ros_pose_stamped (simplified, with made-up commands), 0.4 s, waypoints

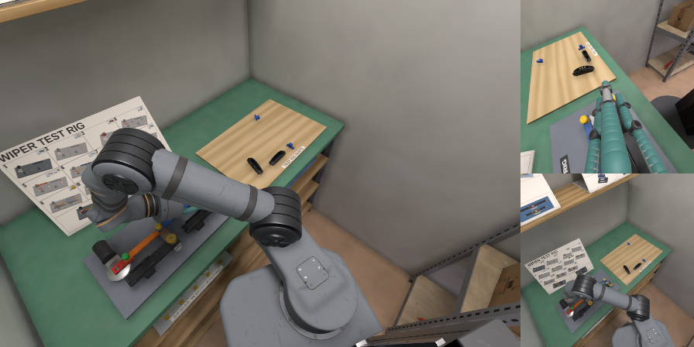R 439 127 107, 22 -85 -48, -80 -43 41, 31. Camera 10 143 731, 57 -21 -79, -35 -94 0
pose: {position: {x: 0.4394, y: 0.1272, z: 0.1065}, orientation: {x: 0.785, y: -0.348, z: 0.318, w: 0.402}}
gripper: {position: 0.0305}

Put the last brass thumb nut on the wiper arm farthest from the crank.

pose: {position: {x: 0.4395, y: 0.1274, z: 0.0983}, orientation: {x: 0.784, y: -0.348, z: 0.318, w: 0.403}}
gripper: {position: 0.0002}
